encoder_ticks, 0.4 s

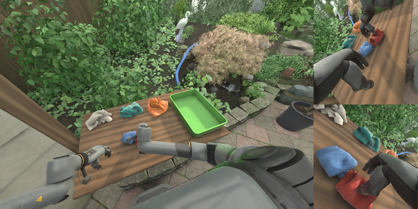R joints 17 26 -61 96 -8 -70 76, 497 -45 46, -1 0 -100, 99 -10 -1, 46, tips 17 14 124, 26 77 125, 6 77 125, -15 77 121. L joints 44 88 -97 134 9 -28 61, 374 191 125, -6 6 -100, -76 64 9, 44, tips 17 -16 123, 26 -77 125, 6 -77 125, -15 -77 121. Torso joints 771. Base. Camera 125 -26 745, 64 -23 -73, -33 -94 0
2246,2341,1357,3143,1956,1251,2918,46,17,14,124,26,77,125,6,77,125,-15,77,121,2547,3048,939,3577,2152,1724,2743,44,17,-16,123,26,-77,125,6,-77,125,-15,-77,121,771,0,0,2048

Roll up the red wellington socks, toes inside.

2231,2347,1344,3141,1889,1271,2952,47,17,14,124,26,78,125,6,77,125,-15,78,121,2547,3048,939,3576,2153,1724,2742,45,17,-16,123,26,-76,125,6,-77,125,-15,-77,121,771,0,0,2048
